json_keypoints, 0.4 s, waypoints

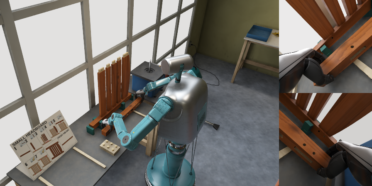R 518 -223 61, 0 -1 -100, 100 -1 0, 39, tips 15 19 124, 21 73 125, 4 73 125. L 521 264 61, -1 0 -100, -100 0 1, 39, tips 15 -20 124, 22 -73 125, 4 -74 125. Base. Camera -380 1364 1474, 40 -70 -59, -85 -53 6
{"right": {"points": [518.3, -221.7, 180.9, 489.1, -222.4, 60.9, 547.7, -222.8, 60.9], "thumb": [15.2, 19.3, 124.3], "index": [21.0, 72.6, 125.4], "middle": [4.4, 73.2, 125.2]}, "left": {"points": [521.9, 264.0, 181.0, 492.0, 264.1, 61.2, 550.6, 263.8, 60.9], "thumb": [15.2, -19.9, 124.3], "index": [21.9, -73.3, 125.0], "middle": [3.7, -73.9, 125.0]}, "base": [0.0, 0.0, 0.000]}

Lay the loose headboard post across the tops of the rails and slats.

{"right": {"points": [502.3, -215.0, 314.0, 511.9, -216.4, 192.4, 554.3, -216.5, 203.7], "thumb": [19.0, 56.9, 111.2], "index": [20.1, 47.6, 117.4], "middle": [4.8, 59.4, 121.0]}, "left": {"points": [501.2, 270.9, 312.1, 511.2, 270.3, 190.6, 553.6, 270.3, 201.9], "thumb": [18.2, -56.2, 112.0], "index": [20.7, -49.0, 118.0], "middle": [4.0, -60.6, 120.9]}, "base": [0.0, 0.2, 0.000]}
